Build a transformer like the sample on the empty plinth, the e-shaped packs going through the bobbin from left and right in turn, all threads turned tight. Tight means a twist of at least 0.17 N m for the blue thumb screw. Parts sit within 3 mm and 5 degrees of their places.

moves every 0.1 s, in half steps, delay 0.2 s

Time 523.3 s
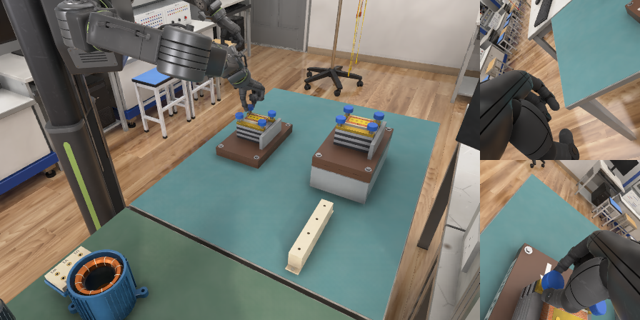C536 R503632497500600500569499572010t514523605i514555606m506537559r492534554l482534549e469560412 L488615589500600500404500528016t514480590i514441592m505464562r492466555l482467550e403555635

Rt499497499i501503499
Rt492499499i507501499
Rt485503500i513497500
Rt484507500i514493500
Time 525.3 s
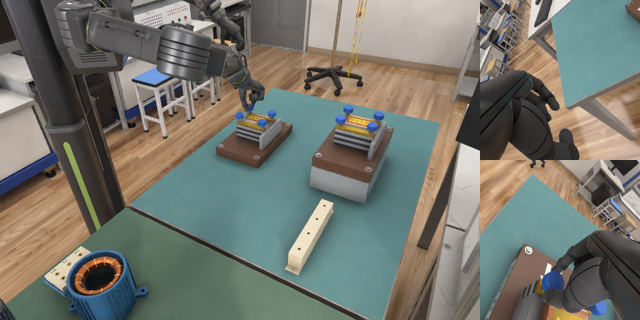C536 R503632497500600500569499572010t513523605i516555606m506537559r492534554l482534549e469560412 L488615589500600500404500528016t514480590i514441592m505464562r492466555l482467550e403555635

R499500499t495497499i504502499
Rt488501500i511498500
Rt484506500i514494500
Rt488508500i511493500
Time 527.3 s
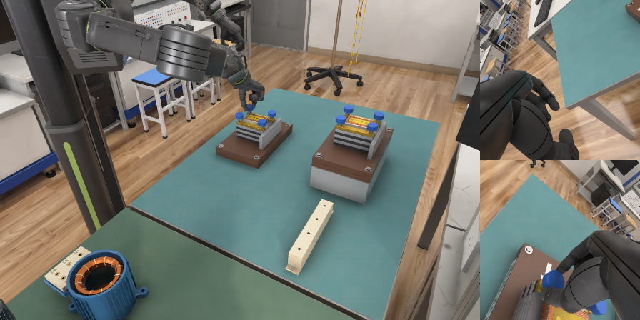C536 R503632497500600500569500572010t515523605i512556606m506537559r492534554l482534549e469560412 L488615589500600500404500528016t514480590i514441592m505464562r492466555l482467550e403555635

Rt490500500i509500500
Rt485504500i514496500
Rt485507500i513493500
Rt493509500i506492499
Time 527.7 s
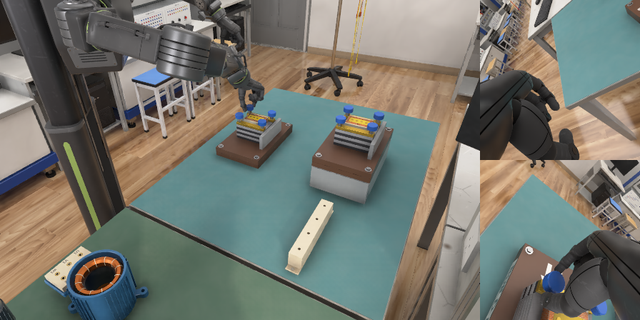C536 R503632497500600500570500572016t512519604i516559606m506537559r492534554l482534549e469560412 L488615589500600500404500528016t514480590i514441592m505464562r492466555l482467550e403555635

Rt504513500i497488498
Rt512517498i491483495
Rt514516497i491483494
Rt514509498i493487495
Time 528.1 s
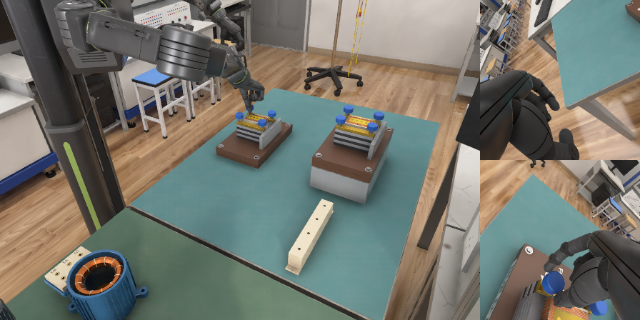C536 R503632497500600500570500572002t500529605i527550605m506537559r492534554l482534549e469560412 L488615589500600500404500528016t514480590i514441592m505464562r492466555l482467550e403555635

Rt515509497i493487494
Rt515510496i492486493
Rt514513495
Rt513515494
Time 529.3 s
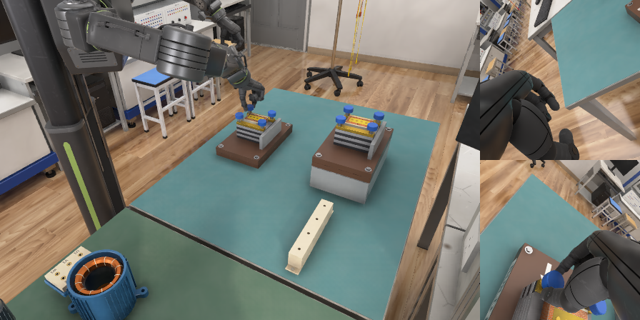C536 R503632497500600500569499572010t515523605i512556606m506537559r492534554l482534549e469560412 L488615589500600500404500528016t514480590i514441592m505464562r492466555l482467550e403555635

Rt486502500i512498500
Rt484507500i515493500
Rt489509499i509492499
Rt500511499i501489498
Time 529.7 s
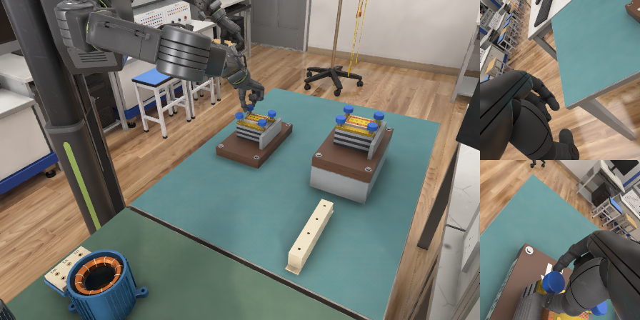C536 R503632497500600500570500572016t508519605i518559606m506537559r492534554l482534549e469560412 L488615589500600500404500528016t514480590i514441592m505464562r492466555l482467550e403555635

Rt510515498i493485496
Rt514517497i490483494
Rt516511498i492487495
hold
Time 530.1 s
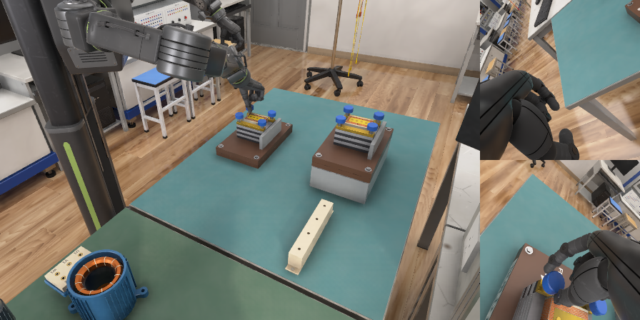C536 R503632497500600500570500572001t500529604i526549605m506537559r492534554l482534549e469560412 L488615589500600500404500528016t514480590i514441592m505464562r492466555l482467550e403555635

Rt515513496
Rt514515495i493485493
Rt514516494
Rt514518493i494483492
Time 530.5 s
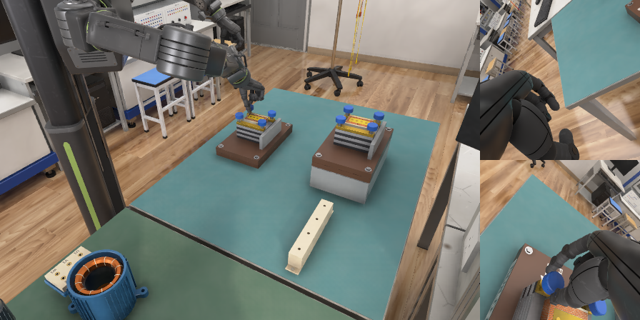C536 R503632497500600500569500572005t504526605i524551606m506537559r492534554l482534549e469560412 L488615589500600500404500528016t514480590i514441592m505464562r492466555l482467550e403555635

hold
Ri497481493
Rt509521492
Rt504499500i495502500
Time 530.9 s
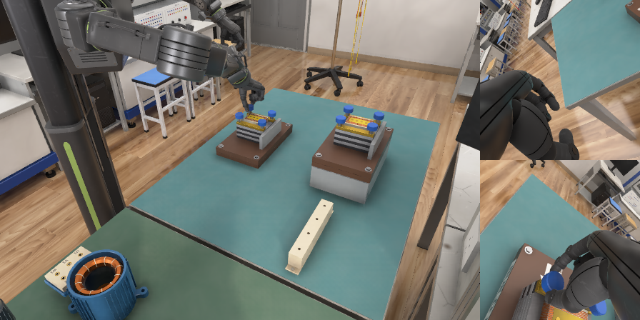C536 R503632497500600500570499572009t510524605i519554606m506537559r492534554l482534549e469560412 L488615589500600500404500528016t514480590i514441592m505464562r492466555l482467550e403555635

Rt502496499i500504500
Rt501496500i500504500
Rt496497500i504503500
Rt489500500i510500500
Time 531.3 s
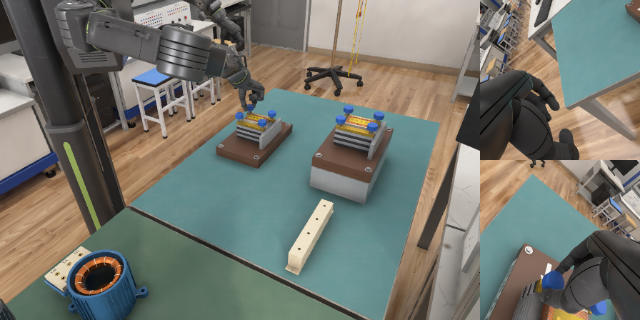C536 R503632497500600500569499572012t515522605i512557606m506537559r492534554l482534549e469560412 L488615589500600500404500528016t514480590i514441592m505464562r492466555l482467550e403555635

Rt484505500i514495500
Rt486507500i512493500
Rt495510500i505491499
Rt506514499i495487497
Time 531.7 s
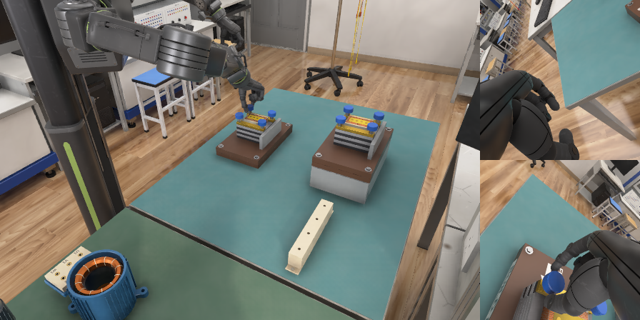C536 R503632497500600500570500572014t505521605i522558606m506537559r492534554l482534549e469560412 L488615589500600500404500528016t514480590i514441592m505464562r492466555l482467550e403555635

Rt513517497i490482494
Rt516511498i491486495
hold
Rt515512497
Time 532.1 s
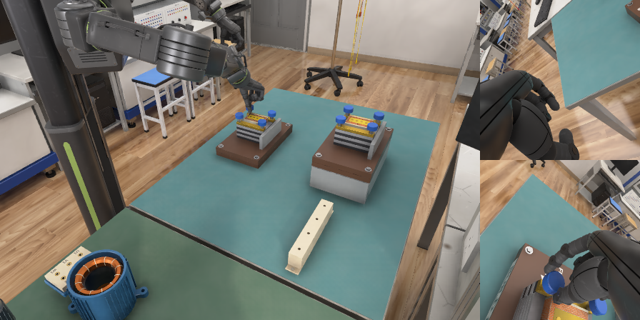C536 R503632497500600500570500572001t501529605i525550606m506537559r492534554l482534549e469560412 L488615589500600500404500528016t514480590i514441592m505464562r492466555l482467550e403555635

Rt514515495i494485493
Rt514517494
Rt513518493i495483492
Rt512519492
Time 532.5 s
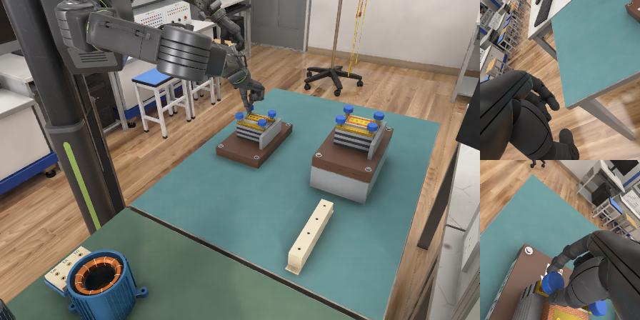C536 R503632497500600500569500572007t505525605i522552606m506537559r492534554l482534549e469560412 L488615589500600500404500528016t514480590i514441592m505464562r492466555l482467550e403555635

Rt510520492i497481492
Ri498481493
Rt503500500i496501500
Rt502498500i498503500
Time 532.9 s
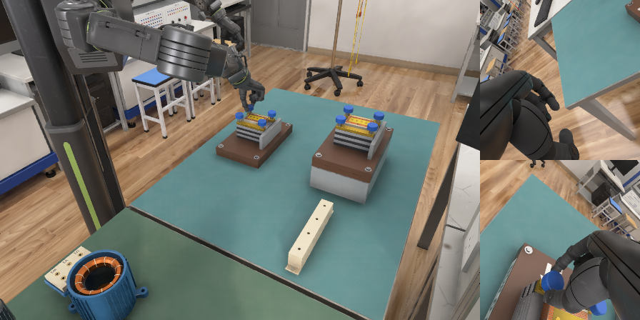C536 R503632497500600500569499572009t511523605i517554606m506537559r492534554l482534549e469560412 L488615589500600500404500528016t514480590i514441592m505464562r492466555l482467550e403555635

Rt502496500i499505500
Rt499497499i501503499
R499500499t491498500i507501500
Rt485503500i513497500
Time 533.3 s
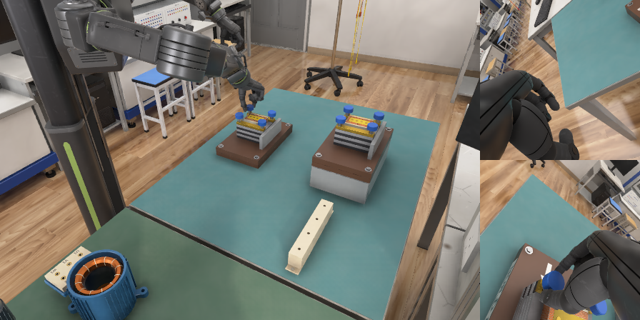C536 R503632497500600500569499572014t515521605i512558606m506537559r492534554l482534549e469560412 L488614589500600500404500528016t514480590i514441592m505464562r492466555l482467550e403555635

Rt484507500i514493500
Rt491509500i508492500
Rt502512499i499489498
Rt512516498i492484496
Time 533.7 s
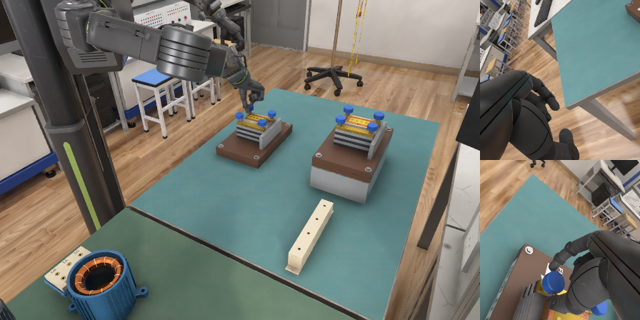C536 R503632497500600500570500572014t504521605i522558606m506537559r492534554l482534549e469560412 L488615589500600500404500528016t514480590i514441592m505464562r492466555l482467550e403555635

Rt514517496i490482493
Rt516510498i492486495
Rt516511497
Ri494486494
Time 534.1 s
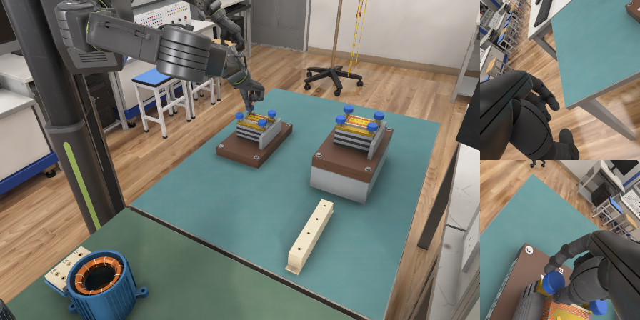C536 R503632497500600500570500572001t501530605i525550606m506537559r492534554l482534549e469560412 L488615589500600500404500528016t514480590i514441592m505464562r492466555l482467550e403555635

Rt514515495i493485493
Rt514516494i493484492
Rt514518493
hold
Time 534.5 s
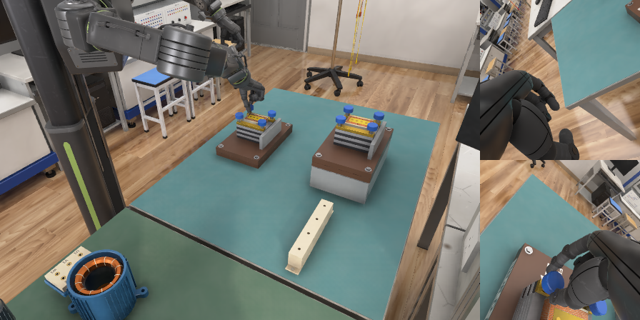C536 R503632497500600500569499572005t504526605i523551606m506537559r492534554l482534549e469560412 L488615589500600500404500528016t514480590i514441592m505464562r492466555l482467550e403555635

Rt511520492i498481493
hold
Rt505499500i496502500
Rt503496500i497504500
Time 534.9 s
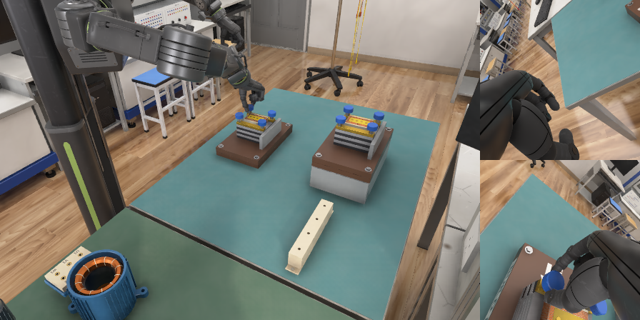C536 R503632497500600500569499572009t511524605i517555606m506537559r492534554l482534549e469560412 L488615589500600500404500528016t514480590i514441592m505464562r492466555l482467550e403555635

Rt501496500i498504500
Rt495497500i504502500
Rt488501500i511499500
Rt484505500i515494500
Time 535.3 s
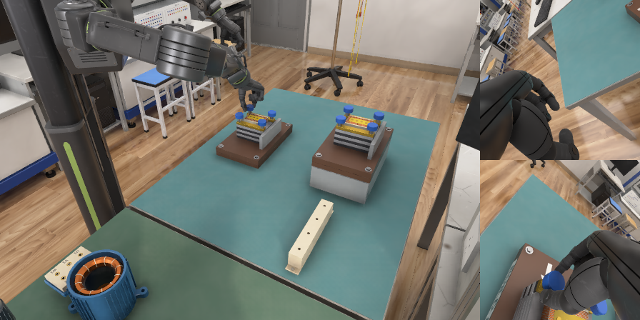C536 R503632497500600500569499572013t515521605i513558606m506537559r492534554l482534549e469560412 L488614589500600500404500528016t514480590i514441592m505464562r492466555l482467550e403555635

Rt488508499i511492499
Rt497510499i503490498
Rt508514498i494486496
Rt513517497i490483494
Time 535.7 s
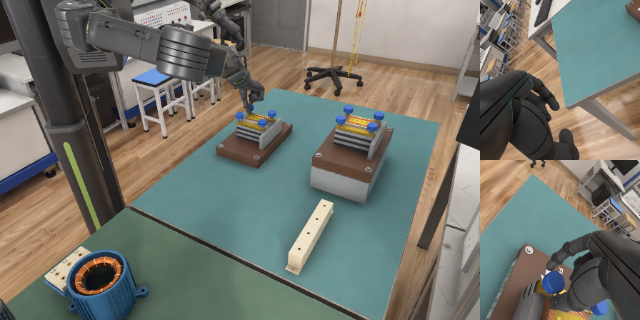C536 R503632497500600500570500572009t500523605i527554606m506537559r492534554l482534549e469560412 L488615589500600500404500528016t514480590i514441592m505464562r492466555l482467550e403555635

Rt515510499i492487495
hold
Rt515511497i493487494
Rt514513496i493486494
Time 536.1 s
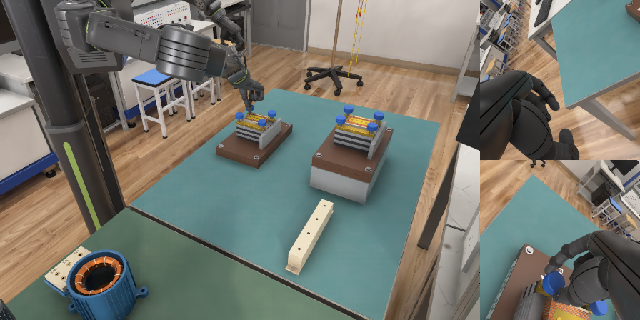C536 R503632497500600500569500572001t502530604i525549605m506537559r492534554l482534549e469560412 L488615589500600500404500528016t514480590i514441592m505464562r492466555l482467550e403555635

Rt513515494i492485493
Rt512517493
hold
Rt509520492
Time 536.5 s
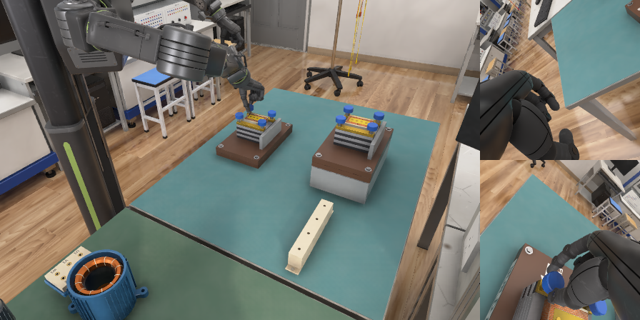C536 R503632497500600500569500572006t507525605i521553606m506537559r492534554l482534549e469560412 L488615589500600500404500528016t514480590i514441592m505464562r492466555l482467550e403555635

Rt507521492
Rt502500499i498501500
Rt501496500i498503500
Rt501495500i498504500
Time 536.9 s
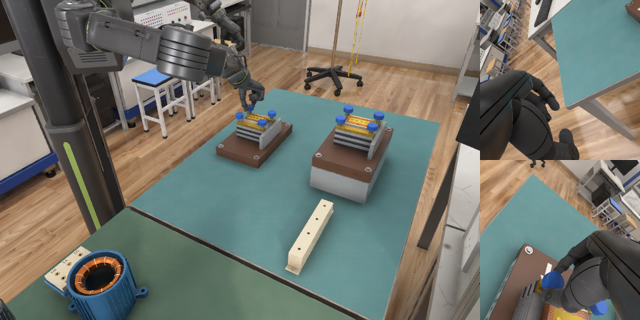C536 R503632497500600500569500572009t515524605i514555606m506537559r492534554l482534549e469560412 L488615589500600500404500528016t514480590i514441592m505464562r492466555l482467550e403555635

Rt497497500i502503500
Rt490500500i508500500
Rt485504500i514496500
Rt485507500i513493500
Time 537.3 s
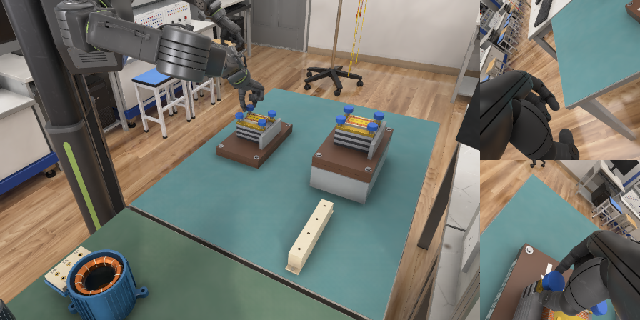C536 R503632497500600500570500572016t515519605i513559606m506537559r492534554l482534549e469560412 L488615589500600500404500528016t514480590i514441592m505464562r492466555l482467550e403555635

Rt493509499i507492499
Rt504513499i497488498
Rt512517497i491483494
Rt514516497i491483494
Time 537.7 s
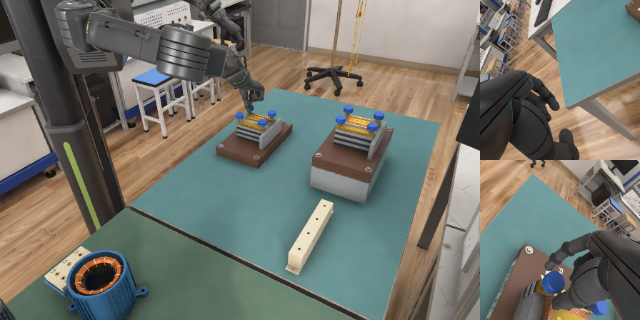C536 R503632497500600500570500572007t498525605i528553606m506537559r492534554l482534549e469560412 L488615589500600500404500528016t514480590i514441592m505464562r492466555l482467550e403555635

Rt515511498i492486494
Rt515511497
Rt515512496i491486493
Rt515514495
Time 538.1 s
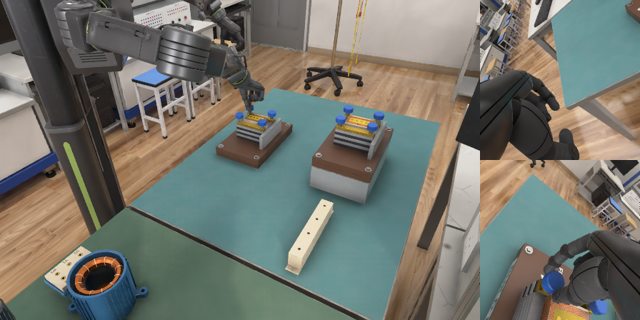C536 R503632497500600500570500572001t502529605i526549605m506537559r492534554l482534549e469560412 L488615589500600500404500528016t514480590i514441592m505464562r492466555l482467550e403555635

Rt514516494
Rt513518493i493483492
Rt513519493i494483493
Ri496481493
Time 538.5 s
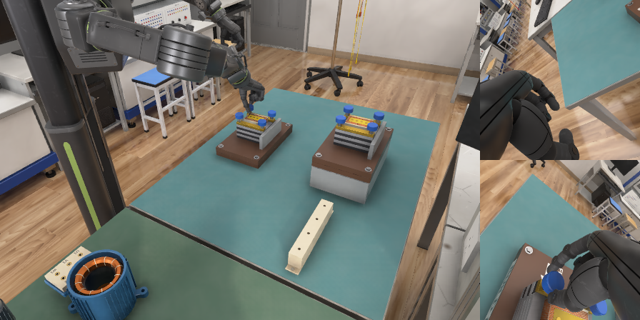C536 R503632497500600500569500572007t507525605i522552606m506537559r492534554l482534549e469560412 L488615589500600500404500528016t514480590i514441592m505464562r492466555l482467550e403555635

Rt508521492i501480493
Rt502498500i497502500
Rt501495500i498505500
Rt498495500i499504500
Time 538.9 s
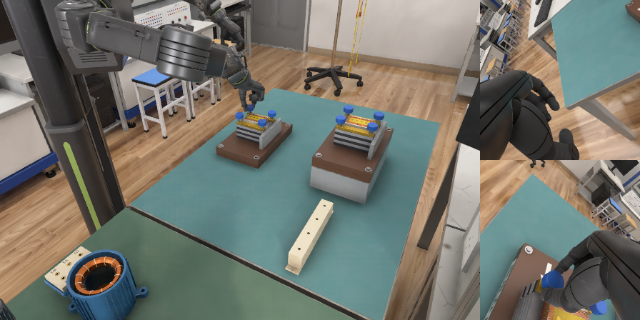C536 R503632497500600500569499572010t515524605i514555606m506537559r492534554l482534549e469560412 L488615588500600500404500528016t514480590i514441592m505464562r492466555l482467550e403555635

Rt493498499i506502499
R499500499t486502499i512498499
Rt485506500i515494500
Rt490508500i510493500
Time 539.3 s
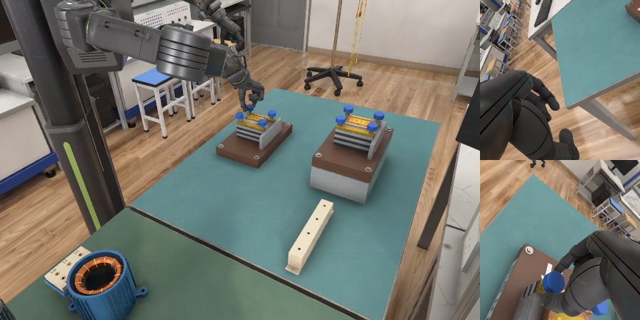C536 R503632497500600500569500572016t511519604i516559606m506537559r492534554l482534549e469560412 L488615589500600500404500528016t514480590i514441592m505464562r492466555l482467550e403555635

Rt500511500i501489499
Rt510515498i493485496
Rt514517497i490482494
Rt516511498i492486495
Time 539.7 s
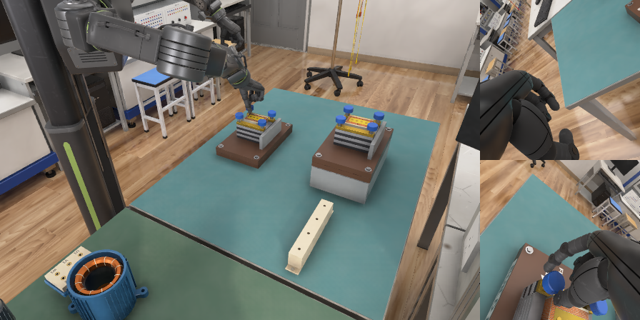C536 R503632497500600500570500572002t500528605i527550605m506537559r492534554l482534549e469560412 L488615589500600500404500528016t514480590i514441592m505464562r492466555l482467550e403555635

hold
Rt515512497i492486494
Rt515514495i492485492
Rt514516494i492484492
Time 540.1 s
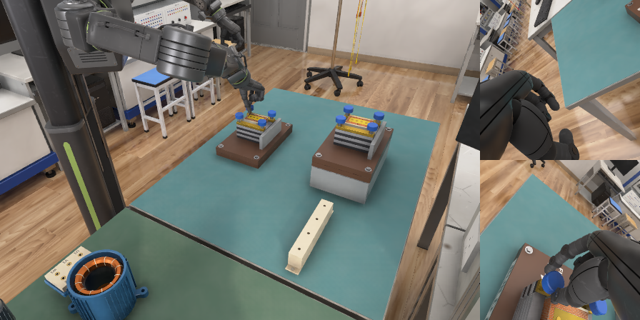C536 R503632497500600500570499572003t503527605i525550606m506537559r492534554l482534549e469560412 L488615589500600500404500528016t514480590i514441592m505464562r492466555l482467550e403555635

Rt514518493i494483492
hold
Rt510520492i498481493
Rt509521492
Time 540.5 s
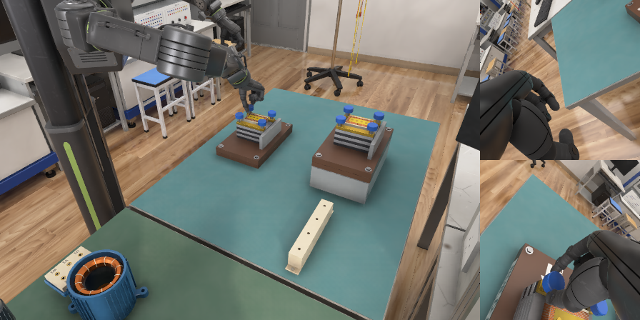C536 R503632497500600500569500572009t510524605i517554606m506537559r492534554l482534549e469560412 L488615589500600500404500528016t514480590i514441592m505464562r492466555l482467550e403555635

Rt503499500i497501500
Rt501496500i499504500
Rt500496500i500504500
Rt495497499i503503499
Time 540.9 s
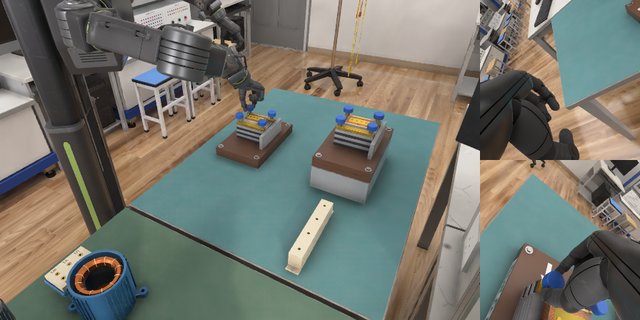C536 R503632497500600500569499572011t516522605i512556606m506537559r492534554l482534549e469560412 L488615589500600500404500528016t514480590i514441592m505464562r492466555l482467550e403555635

Rt489500500i510500500
Rt484505500i514495500
Rt486507500i512493500
Rt495510499i505491499
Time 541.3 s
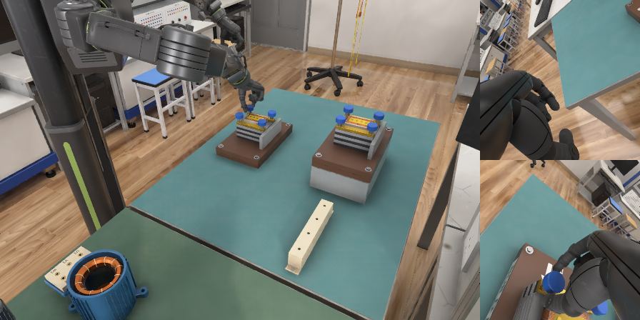C536 R503632497500600500570500572016t508520605i519559606m506537559r492534554l482534549e469560412 L488615589500600500404500528016t514480590i514441592m505464562r492466555l482467550e403555635

Rt506514499i496487497
Rt514517497i491483494
Rt516511498
hold
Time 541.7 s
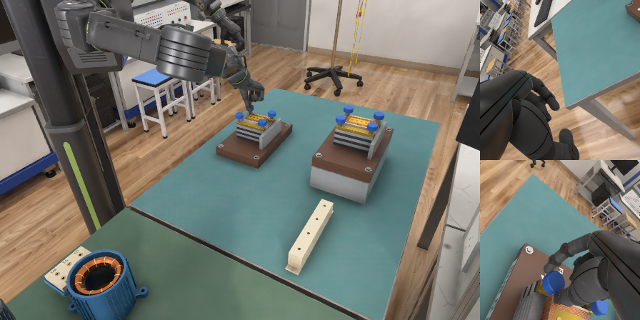C536 R503632497500600500570500572001t500529605i526549605m506537559r492534554l482534549e469560412 L488615589500600500404500528016t514480590i514441592m505464562r492466555l482467550e403555635

Rt515511497i492486494
Rt515513496
Rt515515495i492485493
Rt515516494i493484493
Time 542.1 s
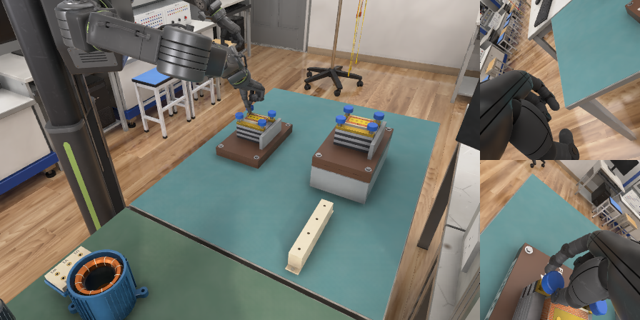C536 R503632497500600500569500572004t503527605i524550605m506537559r492534554l482534549e469560412 L488615589500600500404500528016t514480590i514441592m505464562r492466555l482467550e403555635

Rt514518493i493483493
hold
hold
Rt505500500i498501500
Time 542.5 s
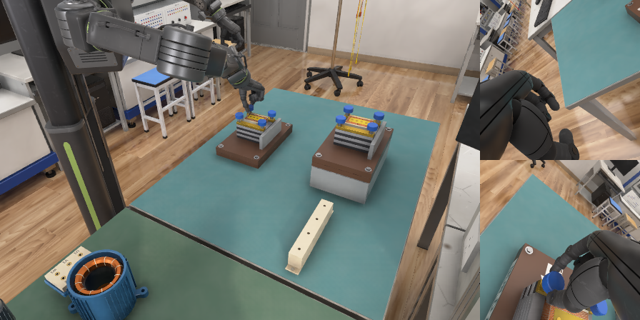C536 R503632497500600501569499572009t509524605i516554606m506537559r492534554l482534549e469560412 L488615589500600500404500528016t514480590i514441592m505464562r492466555l482467550e403555635

Rt503498499i499503500
Rt502496499i499505500
Rt499497499i501503499
Rt491499500i507501500
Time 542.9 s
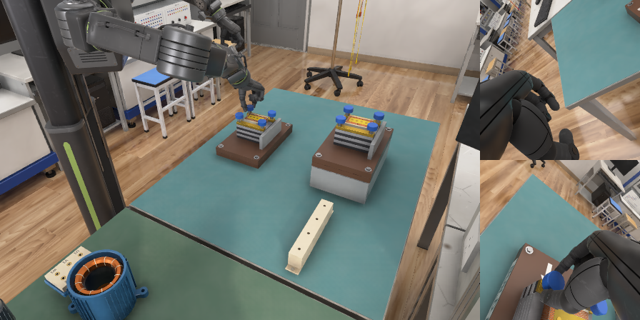C536 R503632497500600500569499572013t515522605i512558606m506537559r492534554l482534549e469560412 L488615589500600500404500528016t514480590i514441592m505464562r492466555l482467550e403555635

Rt485503500i513497500
Rt484507500i514493500
Rt491508500i508492499
Rt502512500i499488498
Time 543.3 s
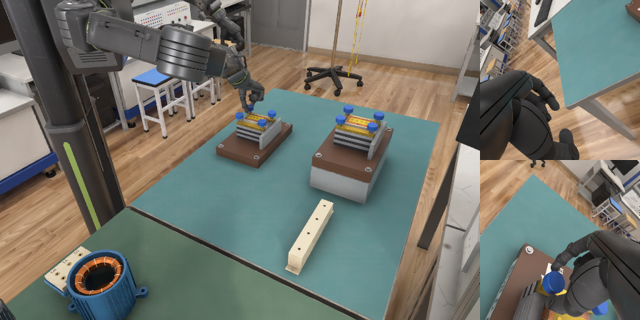C536 R503632497500600500570500572014t504521604i522558606m506537559r492534554l482534549e469560412 L488615589500600500404500528016t514480590i514441592m505464562r492466555l482467550e403555635

Rt512516498i492484495
Rt514517497i490483494
Rt516510498i492487495
Rt516511498
